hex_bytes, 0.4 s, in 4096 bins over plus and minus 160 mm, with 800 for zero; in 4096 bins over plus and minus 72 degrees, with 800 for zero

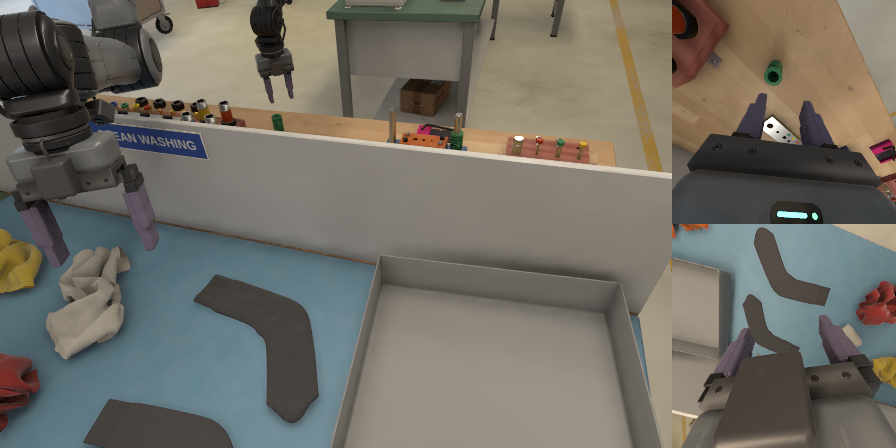R -301 342 376, 4 97 -24, -99 0 -16, 94. L -216 587 1235, 1 100 0, 95 0 31, 47. Base. Camera 727, -6 66 75, 100 9 0

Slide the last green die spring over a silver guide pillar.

8008008008008008000008DF70D9E07FD8037487F0800800800
